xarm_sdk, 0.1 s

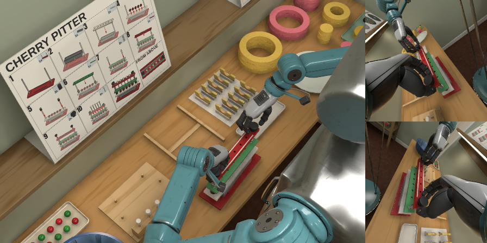R 337 -190 180, 0 -1 -100, 39 92 -1, 36, tips 15 21 124, 24 72 126, 6 73 125. L 325 15 180, 0 1 -100, -14 99 1, 36, tips 15 -21 124, 24 -72 126, 7 -73 125. Base. Camera -44 588 1383, 38 -44 -82, -76 -65 0
right.set_servo_cartesian([337.1, -189.9, 180.0, -179.4, 0.4, 157.2])
right.set_gripper_position(319)
right.move_thumb(15.1, 21.4, 124.4)
right.move_index(23.8, 72.2, 125.7)
right.move_middle(6.5, 72.5, 125.3)
left.set_servo_cartesian([325.1, 15.3, 179.8, 179.5, -0.2, -171.7])
left.set_gripper_position(321)
left.move_thumb(15.1, -21.0, 124.4)
left.move_index(24.1, -71.9, 125.6)
left.move_middle(6.7, -72.5, 125.4)
base.move(0.0, 0.0, 0.0)

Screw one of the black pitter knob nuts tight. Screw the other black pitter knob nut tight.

right.set_servo_cartesian([337.1, -189.2, 180.2, -179.7, 0.0, 183.1])
right.set_gripper_position(321)
right.move_thumb(15.3, 21.4, 124.4)
right.move_index(23.5, 72.8, 125.7)
right.move_middle(6.5, 73.3, 125.2)
left.set_servo_cartesian([325.4, 14.1, 180.4, 180.0, 0.0, -144.0])
left.set_gripper_position(323)
left.move_thumb(15.3, -21.2, 124.4)
left.move_index(24.1, -72.0, 125.6)
left.move_middle(6.7, -72.4, 125.4)
